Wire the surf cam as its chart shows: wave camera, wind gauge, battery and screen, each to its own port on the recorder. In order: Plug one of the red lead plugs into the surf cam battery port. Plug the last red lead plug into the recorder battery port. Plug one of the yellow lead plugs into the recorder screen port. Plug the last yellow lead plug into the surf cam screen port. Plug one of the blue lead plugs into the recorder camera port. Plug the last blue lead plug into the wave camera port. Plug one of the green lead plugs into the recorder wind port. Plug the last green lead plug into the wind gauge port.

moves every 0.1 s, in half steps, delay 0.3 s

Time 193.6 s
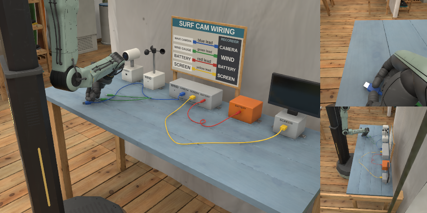C525 R411671626466584457455526585000t522542629i524571631m508552590r487549580e410611550

R498508499t501507497i501495499m500499496r500500496
R498508499t501510496i501493497
R498506499503500504500t501509496i501493497m500500496r500500496
R498504499512500508500t501505498i501496499m500500496r500500497
R501502498525500512500t500501501i500500502m500500496r500500497
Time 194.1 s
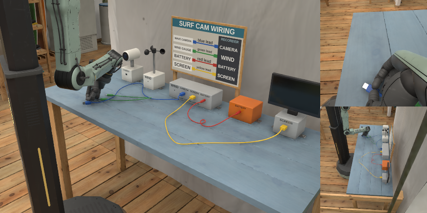C525 R410672627471581450456535583000t522546627i525565628m508552588r487549578e413611553

R503502495532500516500t499497502i499504503m500501506r500500506
R500502496521500511500t499500502i499500503
R499504497506500505500t500500501i500500501m500501505r500500505
Rt501504498i501496498m500500498r500500498
R501506498500500500500t501509496i501492496m500500496r500500496
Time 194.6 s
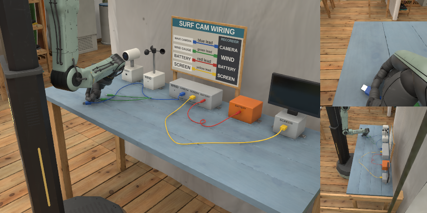C525 R410672628463585463453517587000t523548627i525564629m508552584r487549575e409610549

Rt501510496i501491496m500500496
R499504497502500501500t501509496m500500496r500500497
R497504496513498509500m500500496r500500497
R496506494524496514500m500500496r500500497
R497504492526498515500m500500496r500501497
